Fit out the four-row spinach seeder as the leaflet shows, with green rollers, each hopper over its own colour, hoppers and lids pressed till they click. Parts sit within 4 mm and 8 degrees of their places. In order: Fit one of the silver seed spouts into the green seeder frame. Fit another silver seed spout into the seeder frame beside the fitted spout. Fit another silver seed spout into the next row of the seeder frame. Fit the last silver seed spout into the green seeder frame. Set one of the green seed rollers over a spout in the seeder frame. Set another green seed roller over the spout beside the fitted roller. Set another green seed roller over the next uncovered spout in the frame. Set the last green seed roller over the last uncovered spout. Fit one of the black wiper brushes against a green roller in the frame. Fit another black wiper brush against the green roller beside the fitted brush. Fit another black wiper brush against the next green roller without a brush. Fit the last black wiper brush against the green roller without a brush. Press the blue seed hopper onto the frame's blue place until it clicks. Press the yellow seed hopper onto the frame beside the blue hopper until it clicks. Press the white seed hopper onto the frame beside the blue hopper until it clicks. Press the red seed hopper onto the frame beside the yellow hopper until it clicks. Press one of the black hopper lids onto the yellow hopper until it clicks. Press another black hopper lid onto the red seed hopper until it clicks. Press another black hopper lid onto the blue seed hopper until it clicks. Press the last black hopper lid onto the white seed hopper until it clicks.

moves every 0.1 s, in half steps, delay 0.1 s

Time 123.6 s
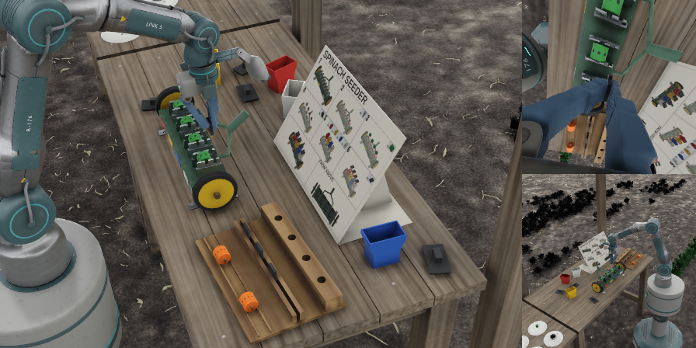C540 R452757603502600500594498535005e383652548

R457488602
R457488602503502500500
R456492603
R457498602
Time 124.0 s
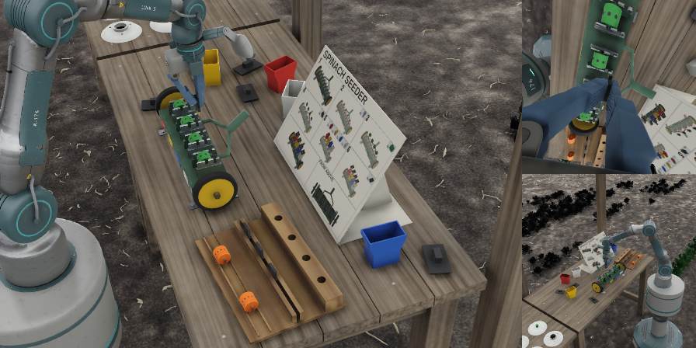C540 R443755626502600500594498533005e383655558

R462514594
R467526581503502500500
R475528557
R484520533
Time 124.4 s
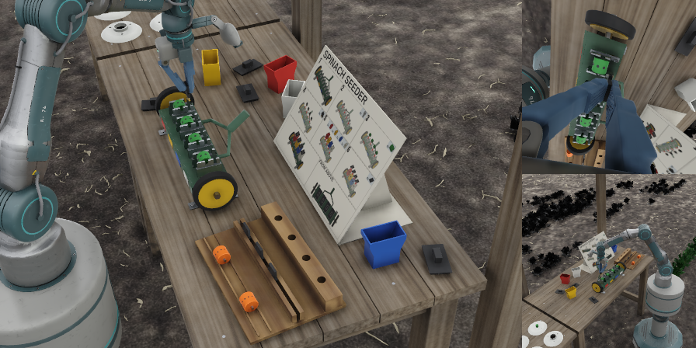C540 R435759645502600500595498532005e384660570

R492510513
R500502503
hold
hold
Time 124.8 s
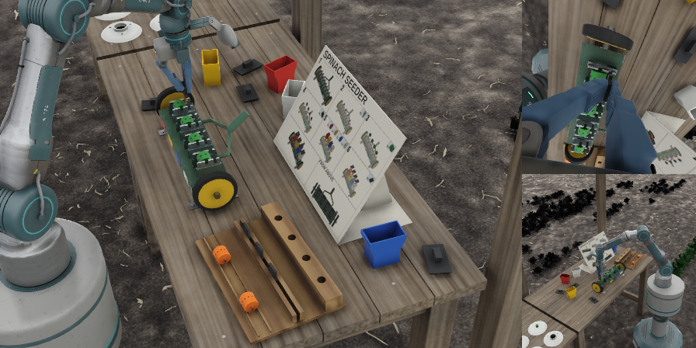C540 R434761648502600501595498532005e385662573

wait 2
R499496496
R501496494
R501498494
hold
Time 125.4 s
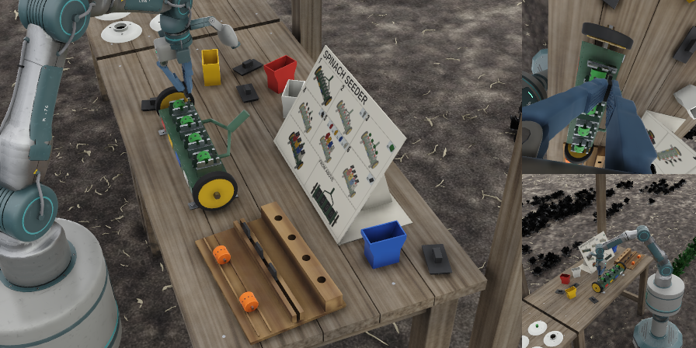C540 R434761648502600501595498532005e385662573

hold
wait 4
R500506497
R499516496499502498500
R499524496
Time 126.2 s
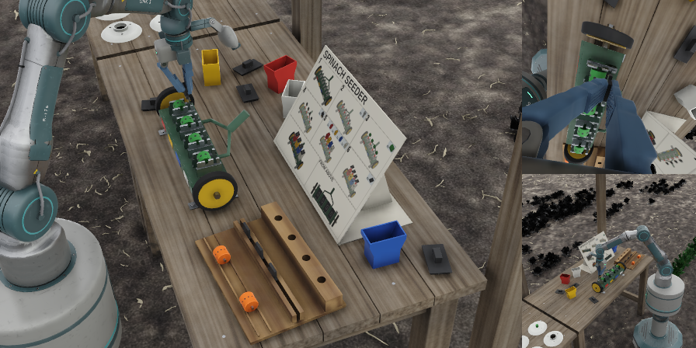C540 R435763648502600501595498532005e385662573

R499524498
R500522497
R500520497
R500518497
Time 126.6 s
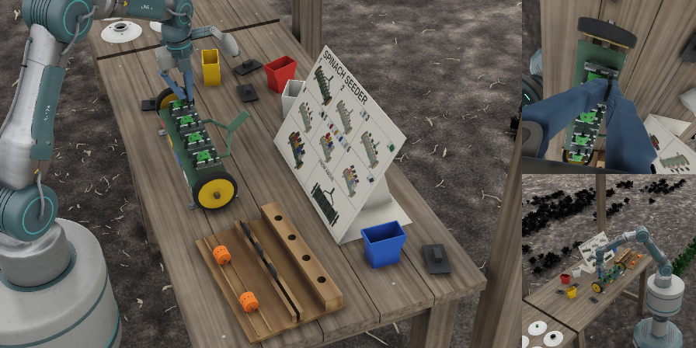C540 R435768648503600500595497531005e386663575

R499516498
hold
hold
hold
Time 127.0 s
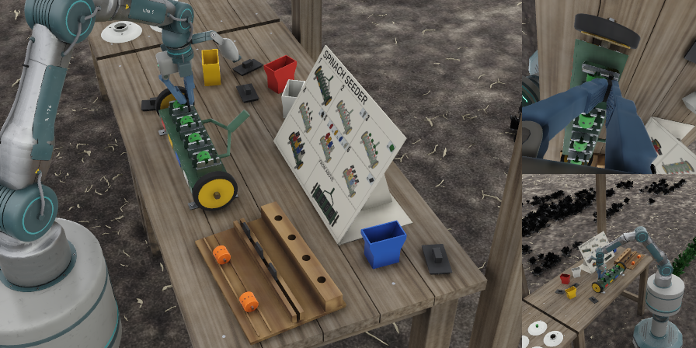C540 R434771648503600500595497531005e386664576

R500498497500500500510
R500498497500500500508
hold
hold
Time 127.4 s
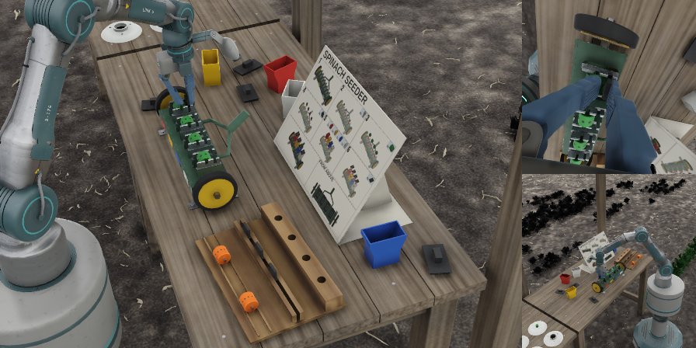C540 R435770648503600501595497531016e386664576

hold
hold
hold
hold
R500490497
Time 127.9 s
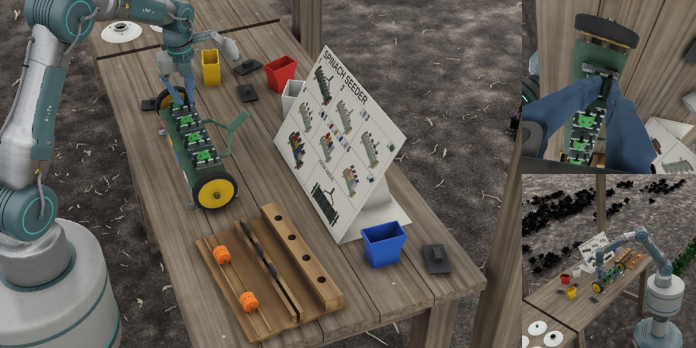C540 R435771648503600500595497531014e387664576

R502476499
R502454499
R501440492
R513442463500498500500
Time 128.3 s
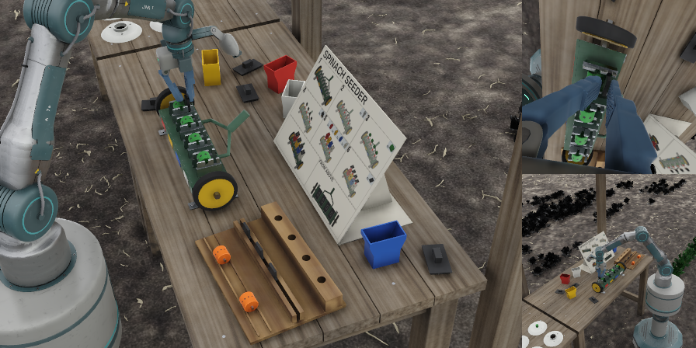C540 R435766648503600500595497531014e386663575

R525458433
R536478410
R539494400500498500500
R540504398
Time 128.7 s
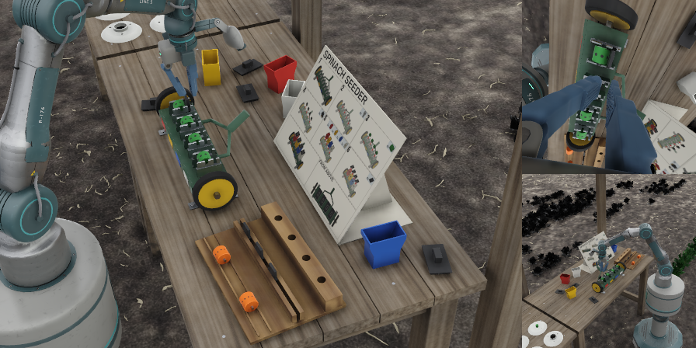C540 R440758636502600501595497532014e384658565

R538510399498498501500
R538512399498498501500
R540512398
R540510398500498500500
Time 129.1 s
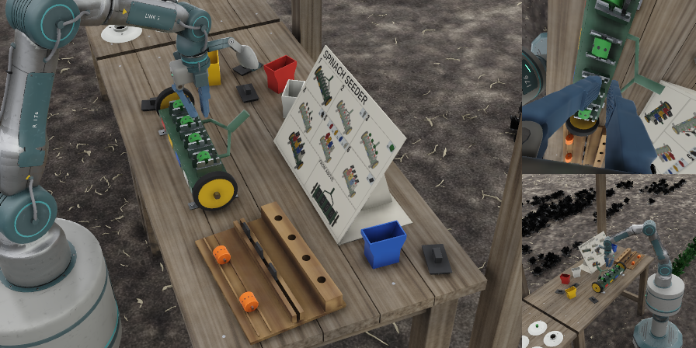C540 R448760614501600501594498534014e385655555

R538512399
R539512400499498498500
R538512399497498500500
R538512399497498500500
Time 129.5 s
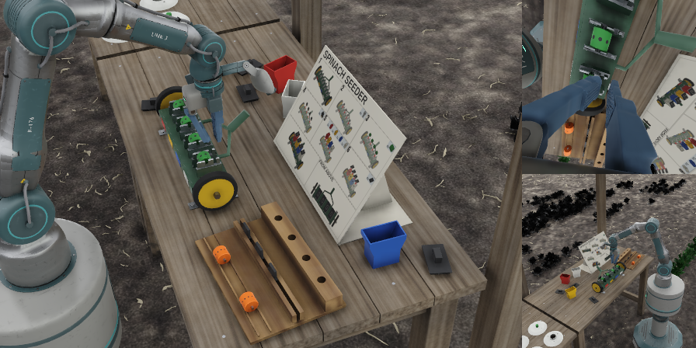C540 R456763593501600501594498535014e386653547

R538512399
R538512399499498498500
R541510399
R539512400497498500500
